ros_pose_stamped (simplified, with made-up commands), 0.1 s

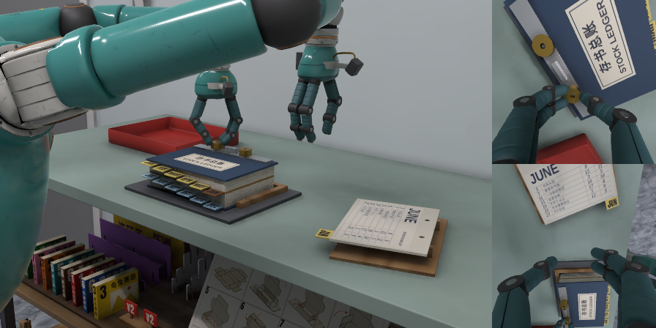R 511 -366 169, 0 0 -100, -100 -2 0, 50, tips 0 -34 146, 12 33 147, -12 33 147. L 545 -85 100, 0 1 -100, -87 50 0, 16, tips 0 17 145, 12 -16 146, -12 -17 146. Base. Camera -365 -964 406, 72 63 -28, 66 -75 1
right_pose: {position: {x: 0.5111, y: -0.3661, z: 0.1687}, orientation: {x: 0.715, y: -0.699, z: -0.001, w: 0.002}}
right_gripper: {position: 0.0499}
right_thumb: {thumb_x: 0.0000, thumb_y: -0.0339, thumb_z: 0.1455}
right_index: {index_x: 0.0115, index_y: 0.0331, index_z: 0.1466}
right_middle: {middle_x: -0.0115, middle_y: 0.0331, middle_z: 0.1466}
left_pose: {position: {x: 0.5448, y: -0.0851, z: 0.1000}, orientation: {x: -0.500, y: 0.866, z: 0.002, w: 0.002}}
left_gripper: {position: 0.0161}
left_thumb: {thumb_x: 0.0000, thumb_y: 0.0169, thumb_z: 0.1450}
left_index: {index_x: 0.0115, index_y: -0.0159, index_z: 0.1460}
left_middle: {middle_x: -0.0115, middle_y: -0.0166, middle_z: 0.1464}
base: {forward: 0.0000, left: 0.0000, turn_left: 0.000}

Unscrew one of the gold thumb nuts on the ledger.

right_pose: {position: {x: 0.5116, y: -0.3662, z: 0.1685}, orientation: {x: 0.715, y: -0.699, z: -0.001, w: 0.002}}
right_gripper: {position: 0.0498}
right_thumb: {thumb_x: 0.0000, thumb_y: -0.0339, thumb_z: 0.1456}
right_index: {index_x: 0.0115, index_y: 0.0326, index_z: 0.1469}
right_middle: {middle_x: -0.0115, middle_y: 0.0326, middle_z: 0.1469}
left_pose: {position: {x: 0.5448, y: -0.0851, z: 0.0960}, orientation: {x: -0.704, y: 0.710, z: 0.003, w: 0.001}}
left_gripper: {position: 0.0011}
left_thumb: {thumb_x: 0.0000, thumb_y: 0.0130, thumb_z: 0.1440}
left_index: {index_x: 0.0115, index_y: -0.0145, index_z: 0.1464}
left_middle: {middle_x: -0.0115, middle_y: -0.0124, middle_z: 0.1452}
